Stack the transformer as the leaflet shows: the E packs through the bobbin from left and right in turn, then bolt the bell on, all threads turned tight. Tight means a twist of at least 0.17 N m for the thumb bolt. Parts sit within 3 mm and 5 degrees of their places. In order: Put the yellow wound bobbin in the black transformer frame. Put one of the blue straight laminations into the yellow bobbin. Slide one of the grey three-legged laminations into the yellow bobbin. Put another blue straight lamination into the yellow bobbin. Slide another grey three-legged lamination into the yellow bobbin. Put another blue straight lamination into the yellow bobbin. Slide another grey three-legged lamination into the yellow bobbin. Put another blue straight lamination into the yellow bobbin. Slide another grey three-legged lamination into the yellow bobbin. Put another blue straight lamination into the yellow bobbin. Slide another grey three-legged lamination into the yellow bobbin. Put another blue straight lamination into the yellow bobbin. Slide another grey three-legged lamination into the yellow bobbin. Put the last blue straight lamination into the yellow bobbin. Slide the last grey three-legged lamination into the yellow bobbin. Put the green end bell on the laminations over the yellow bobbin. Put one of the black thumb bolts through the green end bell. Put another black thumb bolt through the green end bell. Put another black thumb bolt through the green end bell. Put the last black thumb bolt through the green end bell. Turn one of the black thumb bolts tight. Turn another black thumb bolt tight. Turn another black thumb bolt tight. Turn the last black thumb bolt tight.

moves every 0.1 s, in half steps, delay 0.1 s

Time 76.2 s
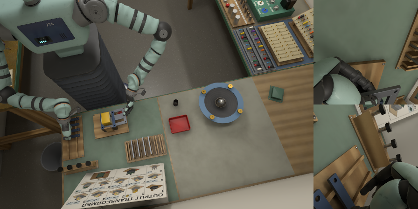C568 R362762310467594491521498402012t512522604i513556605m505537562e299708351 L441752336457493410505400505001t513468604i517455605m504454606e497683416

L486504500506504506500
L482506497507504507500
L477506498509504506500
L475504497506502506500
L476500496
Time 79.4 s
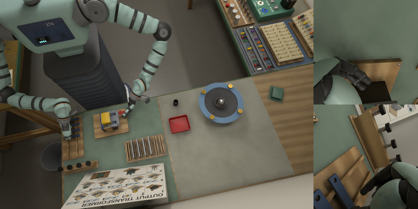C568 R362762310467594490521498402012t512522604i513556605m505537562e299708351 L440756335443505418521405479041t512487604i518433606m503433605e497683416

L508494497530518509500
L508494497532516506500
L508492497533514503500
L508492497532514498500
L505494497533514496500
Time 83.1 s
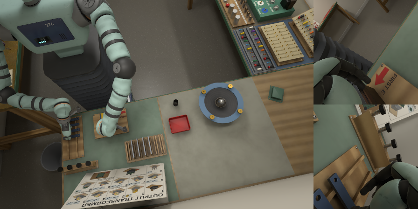C568 R362762310467594490521498402012t512522604i513556605m505537562e299708351 L430755331493600500506500400044t512489604i518432606m503432605e459665355

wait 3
R499504503 L498498501
R498512501 L496498500
R500520500
R501524502t500502500i500498500
R499518503t500504500i500496500
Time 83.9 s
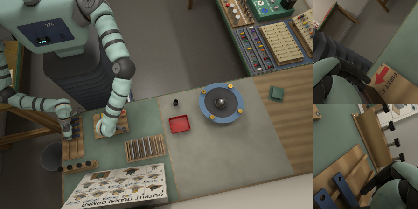C568 R362765310466594490521498402012t512522604i513556605m505537562e300708351 L430755331493600500506500400044t513489604i518432606m503432605e459665355

R498508501t500504500 L499496503
Rt500504500i500496500 L506492506
Rt500504500i500496500 L515488505498498501500
Rt500499500i500496500 L521486499495494510500
R499498503t500502499i500498499 L522486490494490520500t500497500i500503500m500503500
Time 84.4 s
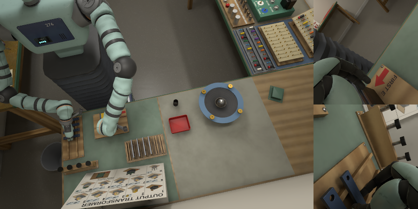C568 R362768310467594490521498402006t513526605i513552605m505537562e300709351 L432754331493600499507499400044t513489604i518432606m503432605e461664356

Rt501507498i501494498m500500498 L523490480493486526500t500491500i500508500m500509500
R499496503m500500497 L522490472491482530500t500488500i500512500m500512500
R498492501 L522490467489480528500t500489500i500513500m500512500
R498486501m500500497 L522490464488478526500t500491500i500506500m500506500
R498470501i501494498e495492492 L522490464487476525500t500497500i500505500m500504500
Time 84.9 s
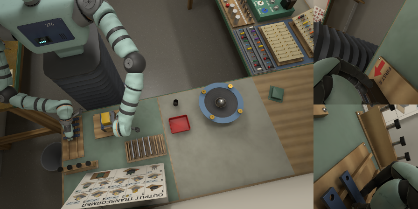C568 R362768310467594490521498402005t513527604i513551605m505537560e300709351 L437751324470595489522495402022t513478604i518443606m503444606e470666361

R499456503m500500497e492490491 L521492465487476525500t500497500
R504454507500492500500 L519492467486476523500t500499499i500504499m500503499
R509460511500484500500 L519490467487474520500t501495498i500505498m500503498
R520468520500476500500m500500498 L521490465487472520500t500499500i500499500m500501500
R532474532500468500500 L519490467487472520500i500498501m500499501
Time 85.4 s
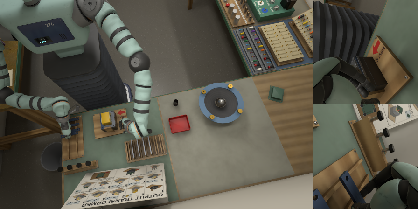C568 R363758311467594488527498404005t513526604i513551605m505537557e297707350 L443749313454584469545492411011t513473604i518450605m503449605e473671366

R541474538500464500500 L519490467487470517500
R545472540501464502500e510482479 L519490467488470515500
R545470540501464502500 L519490467490470514500
R545472540500464500500 L516490466490468514500
R544472543502464499500 L515492467489466512500
